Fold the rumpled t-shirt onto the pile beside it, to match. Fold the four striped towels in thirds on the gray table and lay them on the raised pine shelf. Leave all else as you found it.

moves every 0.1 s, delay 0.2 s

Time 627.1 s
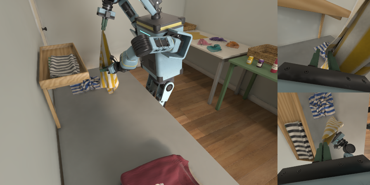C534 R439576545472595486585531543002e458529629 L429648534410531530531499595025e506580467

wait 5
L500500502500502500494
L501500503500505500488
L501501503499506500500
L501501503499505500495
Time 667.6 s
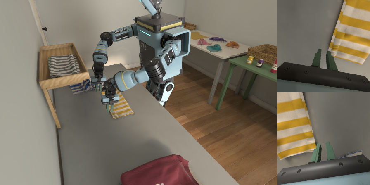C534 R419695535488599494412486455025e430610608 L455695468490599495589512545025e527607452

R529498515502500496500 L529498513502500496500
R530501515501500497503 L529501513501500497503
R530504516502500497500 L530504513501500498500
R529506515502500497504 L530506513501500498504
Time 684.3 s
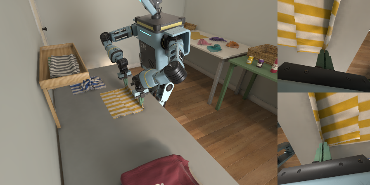C534 R472699562509599505411510455003e428615618 L507699493509600504589490545004e551607445

R503499504 L503500500
R502498502500500500505 L501498500500500500505
R500490501 L500490500
R499480500500500501505 L499480499499500502505
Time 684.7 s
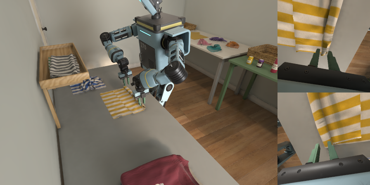C534 R473699563509599505411510455030e428615619 L508699493510599505589489545030e552607445

R497474499499500502500 L498474498499500503500
R496474498499500502500e496480500 L496474498499500502500
R491480496499500502500 L491480496499500502500
R485487492499500502500 L485487493
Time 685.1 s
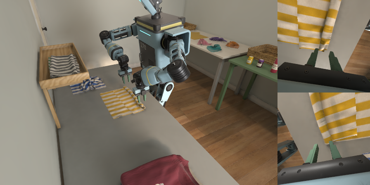C534 R472690563507600504411508455035e426608619 L508690493507600504589492545035e556603444

R476492488499500502500 L476491488499500502500
R468494484499500502504 L468493485499500502503e484493502
R464495482499500502500 L464494483499500502500e480493503
R462495481499500503500 L461495482499500502504e479495503
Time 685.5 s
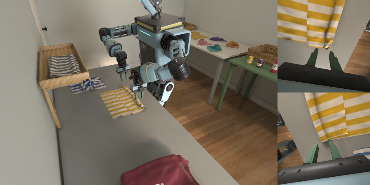C534 R465684559504600502411505455035e425604620 L500685489504600502589495545035e553601444

R463497482 L462497482499500502500e480498504
R464498482499500502500 L464498482499500502500e481499504
R468500484499500502500 L468501484499500502500e482500505
R471504486 L471504486e481502505
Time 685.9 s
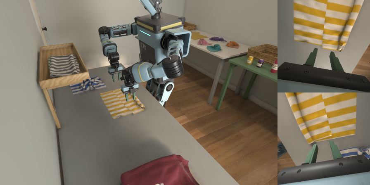C534 R449682551502600501411502455039e426602619 L484682481501600501589498545040e544599446

R472506486 L473505487
R474510486 L474509488
R475512487 L474512488
R475514487 L474514487
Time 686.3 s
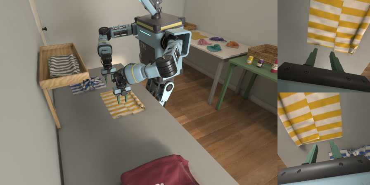C534 R436684545501600501411501455039e427605615 L472684475501600500589499545040e536601448

R475517488 L475516488
R477517489 L477516489
R486511493 L486511494
R496503497 L495504498
